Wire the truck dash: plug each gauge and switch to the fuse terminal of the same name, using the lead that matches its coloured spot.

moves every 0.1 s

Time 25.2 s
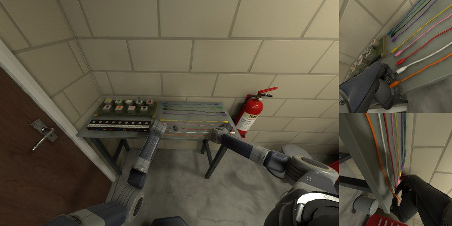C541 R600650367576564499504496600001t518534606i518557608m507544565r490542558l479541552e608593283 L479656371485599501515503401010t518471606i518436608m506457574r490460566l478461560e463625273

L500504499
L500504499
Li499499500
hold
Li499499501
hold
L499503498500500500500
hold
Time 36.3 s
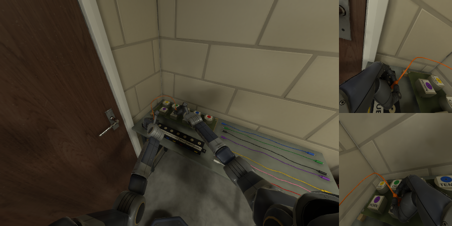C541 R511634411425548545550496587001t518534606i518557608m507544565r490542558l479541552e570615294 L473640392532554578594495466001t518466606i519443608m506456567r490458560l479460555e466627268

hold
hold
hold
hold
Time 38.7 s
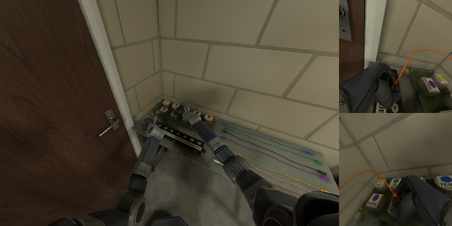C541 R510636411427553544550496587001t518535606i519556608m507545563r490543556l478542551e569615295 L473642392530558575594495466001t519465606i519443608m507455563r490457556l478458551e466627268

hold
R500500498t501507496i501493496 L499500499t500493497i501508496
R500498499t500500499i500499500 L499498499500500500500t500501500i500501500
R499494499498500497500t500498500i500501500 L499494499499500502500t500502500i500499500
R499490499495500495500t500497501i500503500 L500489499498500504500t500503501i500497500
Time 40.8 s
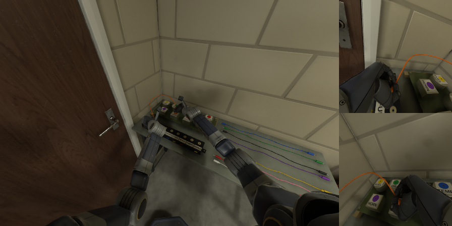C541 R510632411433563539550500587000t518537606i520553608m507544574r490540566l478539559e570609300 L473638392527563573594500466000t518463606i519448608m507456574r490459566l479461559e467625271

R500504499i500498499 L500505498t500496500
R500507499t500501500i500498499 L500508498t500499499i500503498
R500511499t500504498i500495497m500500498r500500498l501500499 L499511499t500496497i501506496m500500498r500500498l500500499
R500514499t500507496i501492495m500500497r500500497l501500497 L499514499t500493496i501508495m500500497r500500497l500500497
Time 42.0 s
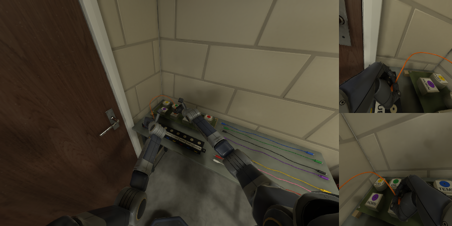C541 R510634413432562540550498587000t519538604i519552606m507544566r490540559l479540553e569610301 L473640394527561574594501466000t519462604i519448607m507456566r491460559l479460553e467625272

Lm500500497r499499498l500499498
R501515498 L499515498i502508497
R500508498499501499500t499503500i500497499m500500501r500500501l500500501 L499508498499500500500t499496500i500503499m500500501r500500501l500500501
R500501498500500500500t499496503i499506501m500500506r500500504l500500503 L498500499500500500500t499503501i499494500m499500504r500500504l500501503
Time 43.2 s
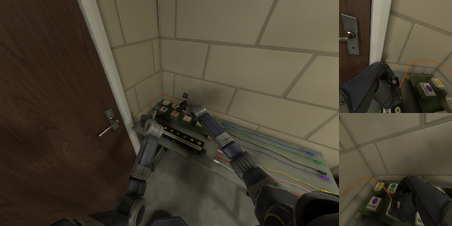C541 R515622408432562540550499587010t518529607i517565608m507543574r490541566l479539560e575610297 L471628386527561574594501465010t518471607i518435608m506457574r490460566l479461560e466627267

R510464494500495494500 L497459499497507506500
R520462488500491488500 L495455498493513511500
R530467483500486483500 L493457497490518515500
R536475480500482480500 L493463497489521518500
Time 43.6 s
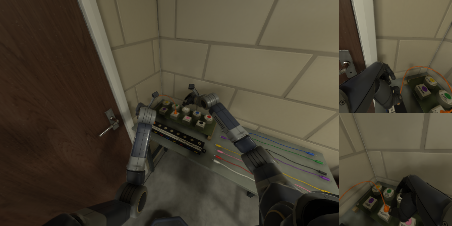C541 R526608402441575530534490594010t518529607i517565608m507543574r490541566l479539560e585603299 L469610385529574560583511445010t518471606i518435608m506457574r490460566l479461560e467623275

R538481479500481478500e533475495 L493473497489522519500
R538486478500482478500e531476493 L493482497489522519500
R538490478500482478500 L492488496489522519500
R537492478500481478500 L493492496489522519500
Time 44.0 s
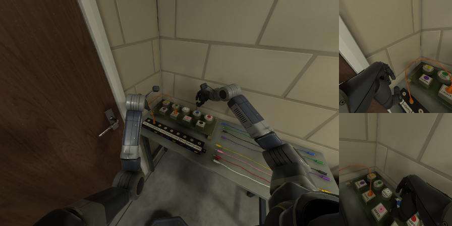C541 R544603392462591516502483599010t518529607i517565608m507543574r490541566l479539560e598593295 L466603383522590537555520419010t518471606i518435608m506457574r490460566l479461560e464616284

R536493478500481478500 L493494497488522518500
R536494478500482478500 L494494497488521518500
R534494479500483480500e517482490 L494494496489521518500
R531494480500484481500 L495495496490520517500
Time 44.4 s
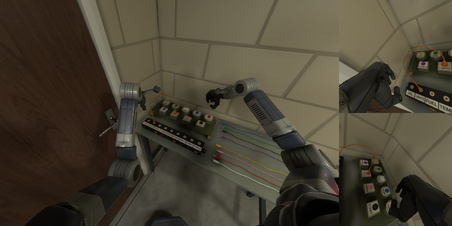C542 R562601383490599510471487595010t518529607i517565608m507543574r490541566l479539560e607586290 L463601381504599515520514403010t518471606i518435608m506457574r490460566l479461560e460609292

R527495482500486483500 L495496497492517514500
R523497485500488486500 L496497497493514512500
R518497488500491489500 L496497497494512510500
R513497490500493491500 L497498497495509507500
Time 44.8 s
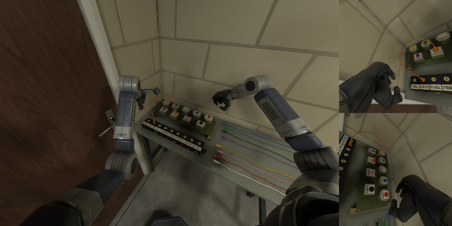C541 R572600377508599510454495588010t518529607i517565608m507543574r490541566l479539560e612582286 L461600380488599505498505400010t518471606i518435608m506457574r490460566l479461560e457604297

R507498494500496495500 L498498498497504504500
hold
hold
hold
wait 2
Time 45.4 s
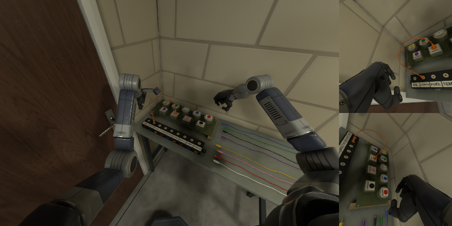C541 R574600376510599510452496587010t518529607i517565608m507543574r490541566l479539560e612581285 L461600380486599504496503400010t518471606i518435608m506457574r490460566l479461560e457603298

B498498497
B491493488
R500499498500500500500 B481486476
L503497496501501500500 B471479464
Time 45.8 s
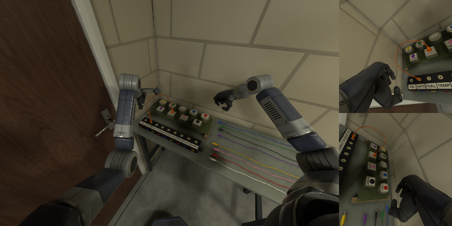C542 R574600376511599509452497587010t518529607i517565608m507543574r490541566l479539560e614581283 L461600379487599503496503400010t518471606i518435608m506457574r490460566l479461560e459603296

B462474454
B455470446
L502499497 B451467440
B449465437
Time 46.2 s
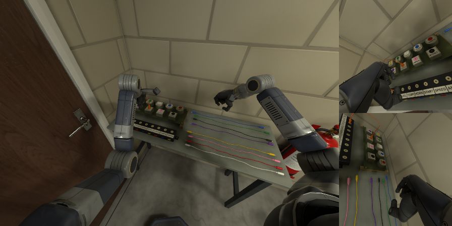C542 R574600376511599510452496587010t518529607i517565608m507543574r490541566l479539560e612581284 L461599379486599504495504400010t518471606i518435608m506457574r490460566l479461560e457603297

B448465436
B450467439
B455470444
B461473451
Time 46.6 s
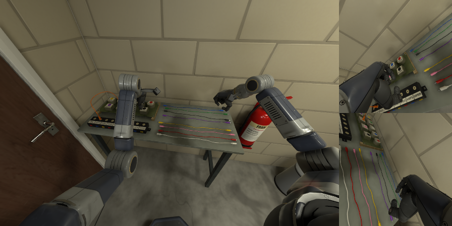C541 R573600376510599510452496587010t518529607i517565608m507543574r490541566l479539560e611581286 L460599380486599504495504400010t518471606i518435608m506457574r490460566l479461560e455603298

B468478460
B477484471
B487491483
hold
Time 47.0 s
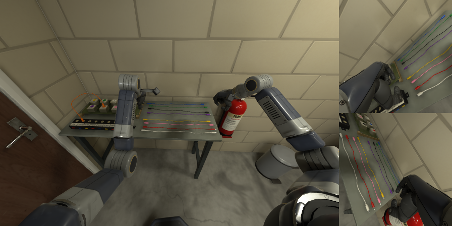C541 R572600377510599510452496587010t518529607i517565608m507543574r490541566l479539560e610581287 L460599381486599504495504400010t518471606i518435608m506457574r490460566l479461560e455603299

hold
hold
hold
hold
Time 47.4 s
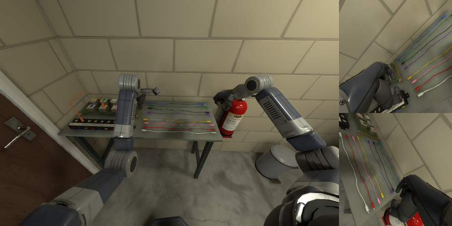C542 R573600376511599510452497587010t518529607i517565608m507543574r490541566l479539560e613581284 L461600380487599504495503400010t518471606i518435608m506457574r490460566l479461560e457603297

hold
hold
hold
hold
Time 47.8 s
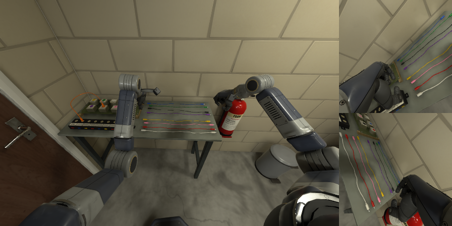C541 R573600376510599510452496587010t518529607i517565608m507543574r490541566l479539560e612581285 L461600380486599504495504400010t518471606i518435608m506457574r490460566l479461560e457603298

hold
R501508497 L500506497
R503519496 L500515496
R504531496 L499524497
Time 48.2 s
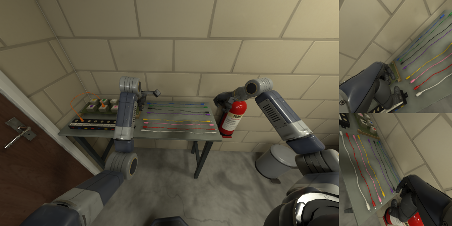C541 R574603376510599510452496587010t518529607i517565608m507543574r490541566l479539560e612584284 L461602380486599504495504400010t518471606i518435608m506457574r490460566l479461560e457606296

R505540496500499500500 L498530497
R507549495e497526485 L498537496
R507554494e496526483 L498540495
R506553494e493526485 L499539495
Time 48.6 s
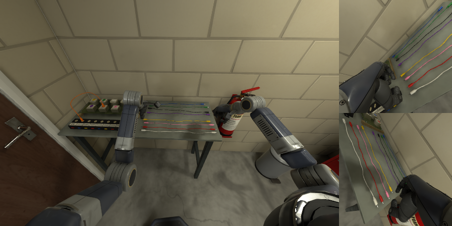C541 R577625374510599510451497587010t518529607i517565608m507543574r490541566l479539560e611595277 L461619378486599504495504400010t518471606i518435608m506457574r490460566l479461560e455614288

R504548496e491523489 L499536495
R501541498e491518493 L498531496
R499534499 L498525497
R499526499 L499519497
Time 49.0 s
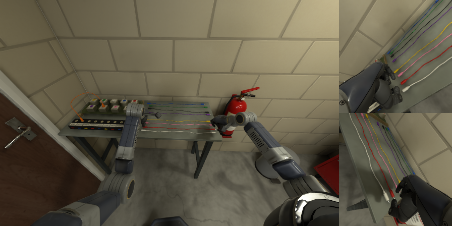C541 R578645374510599510451496587010t518529607i517565608m507543574r490541566l479539560e607604272 L460633377486599504495504400010t518471606i518435608m506457574r490460566l479461560e454620282

R499518499 L499514497
R499508498 L499507498
R499501498
L499499499
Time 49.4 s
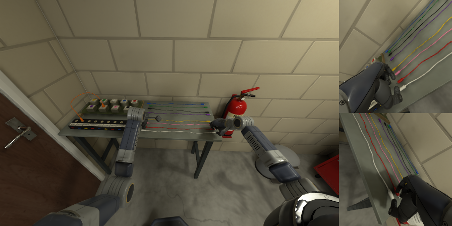C541 R578650374510599510451496587010t518529607i517565608m507543574r490541566l479539560e606606272 L460637377486599504495504400010t518471606i518435608m506457574r490460566l479461560e454622280

hold
hold
R495502501
R490505503
R490507503
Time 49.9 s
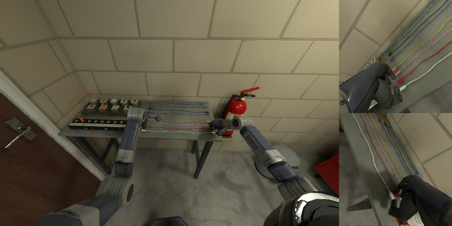C541 R576651374510599510451496587010t518529607i517565608m507543574r490541566l479539560e605607273 L460637377486599504495504400010t518471606i518435608m506457574r490460566l479461560e454622280

R493508502
R497509501
R499509500
R499507499
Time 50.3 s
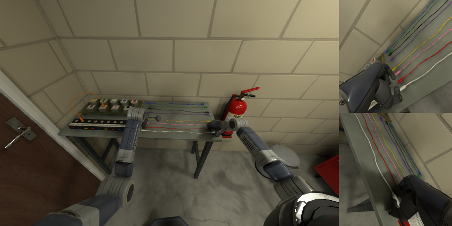C541 R575655375510599510451496587010t518529607i517565608m507543574r490541566l479539560e603608273 L460637377486599504495504400010t518471606i518435608m506457574r490460566l479461560e454622280

R499504499
R499501499
hold
hold
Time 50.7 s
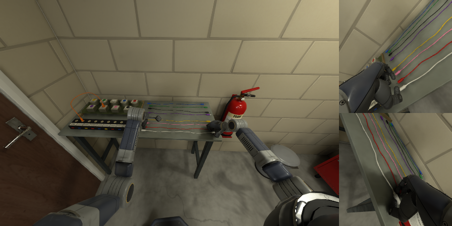C541 R575656376510599510451496587010t518529606i517565608m507543574r490541566l479539560e603609274 L460637377486599504495504400010t518471606i518435608m506457574r490460566l479461560e454622280

hold
hold
R501501495500508500500t500504500i501495500
R502501492500516500500
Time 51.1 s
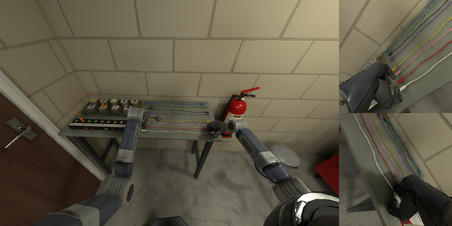C541 R575656375511599509458496591006t517531606i518563607m507543574r490541566l479539560e603609272 L460637377486599504495504400010t518471606i518435608m506457574r490460566l479461560e454622280

R502501491500517499500e497507493
R502501492500515499500t500502500i500496500e497506495
R502501495500510500500i500496500
R501501498500504499500t500499500i499500500
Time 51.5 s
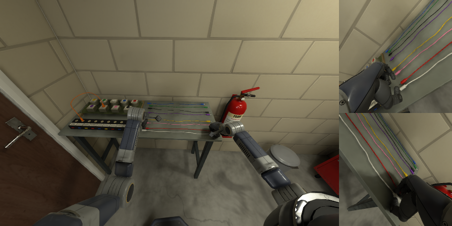C541 R576656373513599508475496597002t517534606i518559607m507543574r490541566l479539560e602612270 L460637377486599504495504400010t518471606i518435608m506457574r490460566l479461560e454622280

R500501498502501490500t500500499i500498499m500500499r500500499l500500499
R499500498504501481500t501503499i501496499m500500497r500500497l500500497
R499500498505501477500l501500497
R499500498506501476500m500500497r500500497
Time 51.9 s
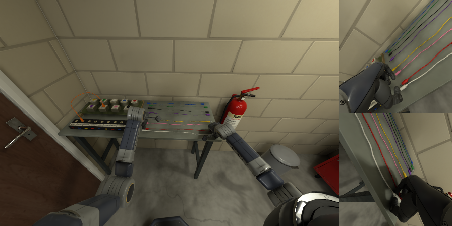C541 R577656373539591513475496597001t518534605i519557607m507544572r490541563l479539557e599614270 L460637377486599504495504400010t518471606i518435608m506457574r490460566l479461560e454622280

R499500498506501476500m500500497r500500497l501501498e492504507
R499501499505501476500t500503499i500497499m500500497l500500498 L500500499
R500501499506501476500m500500497r500500497l500500498
R500500499506501478500m500500497r500500497l500500498 L500501499
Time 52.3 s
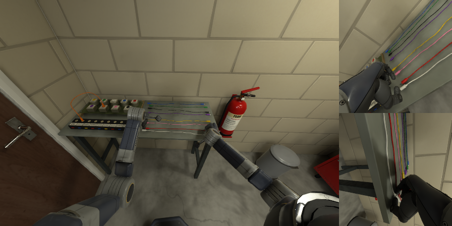C541 R578655373568571520475496597001t517534606i519557607m507544568r490540560l479539555e596616273 L461637377486599504495504400010t518471606i518435608m506457574r490460566l479461560e454622280

R502496499503501486500 L500506499
R504491498t501503499i501496499m500500497r499501498l500501498 L500512499
R510487498 L501519499
R516488498 L501524498
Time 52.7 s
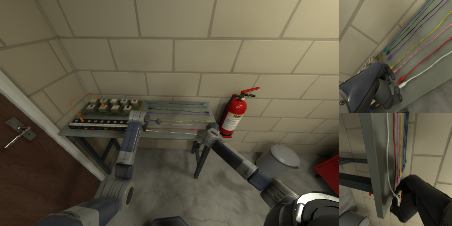C541 R581651372573565521475497597001t517534606i519557607m507544565r490541558l479540552e595616273 L461644377486599504495503400010t518471606i518435608m506457574r490460566l479461560e454623278

R517492498 L501522498
R514496499e507495496 L501517499
R507499499e505496499 L500509499
hold
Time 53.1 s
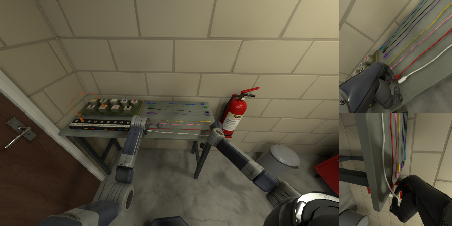C541 R586650372573565521475497597001t517534606i519557608m507544565r490541558l479540552e598614271 L461650377486599504495504400010t518471606i518435608m506457574r490460566l479461560e454625276

R499499499
hold
L499499499
hold
hold
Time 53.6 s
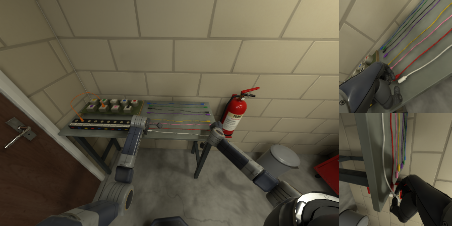C541 R586650372574565521475497597001t517534606i519557608m507544565r490541558l479540552e599614271 L461650377486599504495504400010t518471606i518435608m506457574r490460566l479461560e454625276

L508502501500503500500
L515505503500505500500
L512507504
L505508504
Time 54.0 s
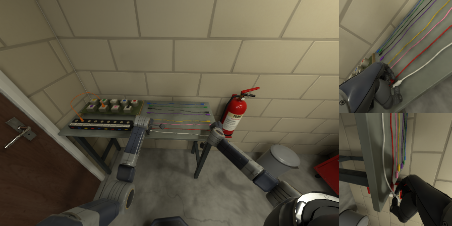C541 R586650372573565521475497597001t517534606i519557608m507544565r490541558l479540552e598614271 L466653378486599505491503400010t518471606i518435608m506457574r490460566l479461560e454624277

L501509502
L499509500
L499507499
L499505499
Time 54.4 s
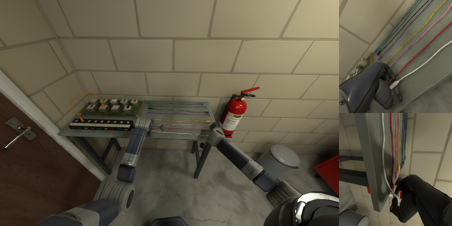C541 R586650372574565521475497597001t517534606i519557608m507544565r490541558l479540552e599614271 L466656379486599505491504400010t518471606i518436607m506457574r490460566l479461560e455624277

hold
Li499500501
hold
hold
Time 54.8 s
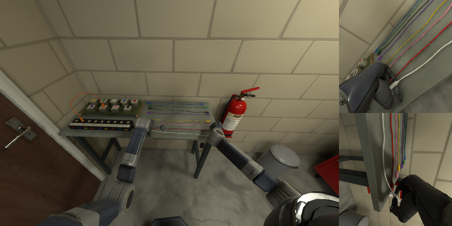C541 R586650372573565521475497597001t517534606i519557608m507544565r490541558l479540552e598614271 L466656380487599506491504401009t517471606i518436607m506457574r490460566l479461560e454624276

Li499499502
L499503498
hold
L499505498
hold
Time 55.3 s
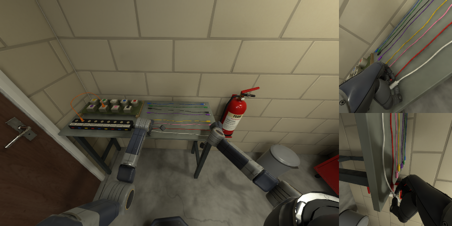C541 R586650373573565521475497597001t517534606i519557608m507544565r490541558l479540552e598614271 L466656380487599506491505401009t517471606i518436607m506457574r490460566l479461560e454624277

L499505498i499498502
hold
hold
L499507498
hold
L499507498i499497502
hold
Li499496503
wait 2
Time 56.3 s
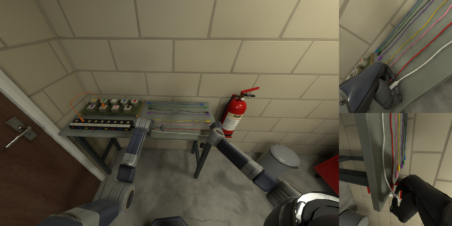C541 R586650373573565521475497597001t517534606i519557608m507544565r490541558l479540552e598614272 L466656380487599506491505401009t517471606i518436607m506457574r490460566l479461560e454624277

L499498498
L498489497
L495484493i499497502
L493483488i500501499
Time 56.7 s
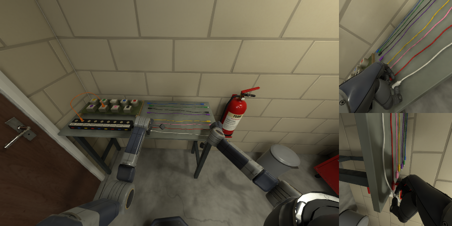C542 R586650372573565521475497597001t517534606i519557608m507544565r490541558l479540552e598614271 L465652378487599505491504400011t517471606i517433610m506457574r490460566l479461560e454624276

L495489490i501502498
Li501503498
hold
hold
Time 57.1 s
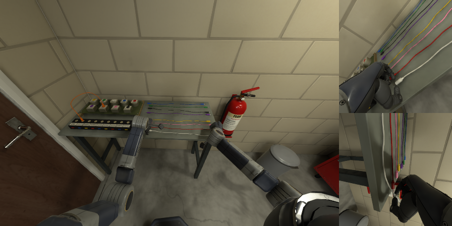C541 R586650372574565521475497597001t517534606i519557608m507544565r490541558l479540552e599614271 L464650376486599505491504400010t518471606i518435608m506457574r490460566l479461560e454625275

hold
hold
L499499498
hold
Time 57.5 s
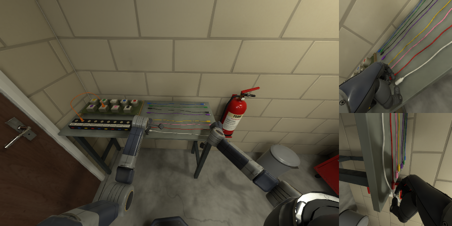C541 R586650372574565521475497597001t517534606i519557608m507544565r490541558l479540552e599614271 L464650376486599505491504400010t518471606i518435608m506457574r490460566l479461560e454625275

hold
hold
hold
L500500499
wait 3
L500502503500510500500
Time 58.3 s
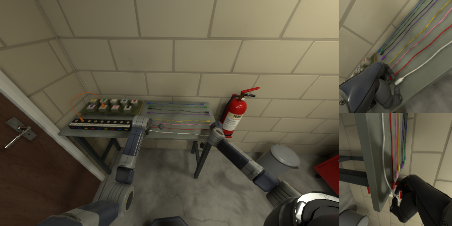C541 R586650372573565521475497597001t517534606i519557608m507544565r490541558l479540552e599614271 L464650376486599505491504400010t518471606i518435608m506457574r490460566l479461560e454625275

L501505507500518500500
L502507507500513500500
L503508504
L502509502
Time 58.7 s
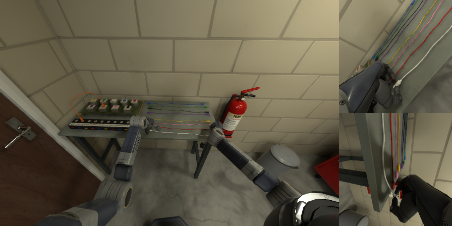C541 R586650372574565521475497597001t517534606i519557608m507544565r490541558l479540552e599614271 L466653379487599507473503404010t518471606i518435608m506457574r490460566l479461560e453624277

L501509500
L500507499
L499505498
hold
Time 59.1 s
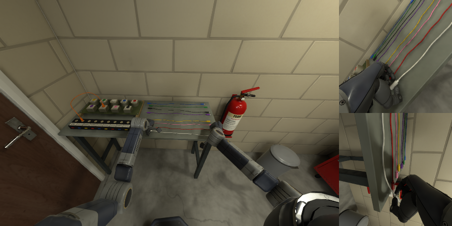C541 R586650372573565521475497597001t517534606i519557608m507544565r490541558l479540552e599614271 L466656380487599507474503404010t518471606i518435608m506457574r490460566l479461560e452624277

hold
L499502499
Li499500500
hold
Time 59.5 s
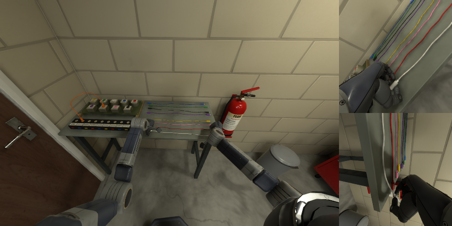C541 R586650372573565521475497597001t517534606i519557608m507544565r490541558l479540552e598614271 L466656380487599507474504404009t517471606i518436607m506457574r490460566l479461560e452624277

hold
hold
Li499499501
L500502498t500495501i500504501
L501501498
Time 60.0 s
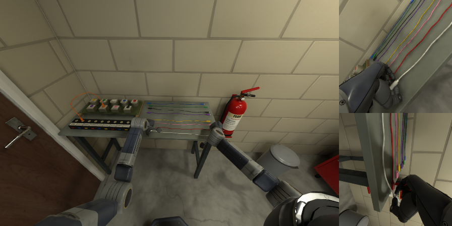C541 R586650373573565521475497597001t517534606i519557608m507544565r490541558l479540552e598614271 L466656380487599507474503404009t517471606i518436607m506457574r490460566l479461560e452624277

Lt500496500i500505500
Lt500498500i500505500
Li500505500
Lt500499500i500505500
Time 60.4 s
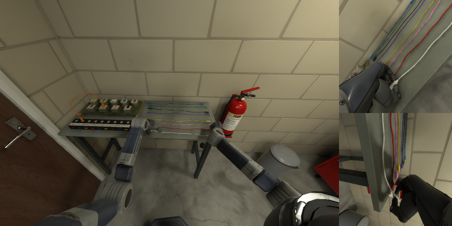C541 R586650372573565521475497597001t517534606i519557608m507544565r490541558l479540552e598614271 L466656380487599507474504404002t517466607i518441608m506457574r490460566l479461560e453624277

L500502497501500505500t500500499i500502499
L500502497504500514500t501497498i501504498m500500497r500500497l500500497
L500501497506499521500i501504498l501500497
L500501497506499523500m500500497r500500497
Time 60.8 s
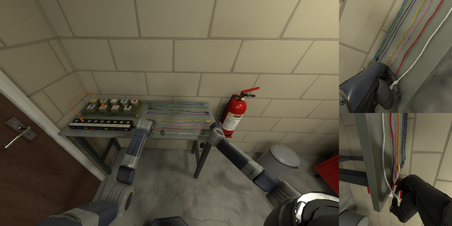C541 R586650372574565521475497597001t517534606i519557608m507544565r490541558l479540552e599614271 L466656379470594512474504404001t517466606i519443607m506457572r490460564l479461557e454625275

L500501498506499524500m500500497r500500497l501499498
L500501498506499524500
L499501498506499523500m500500497r500500497l500500498
L499501499506499523500m500500497r500500497l500500498
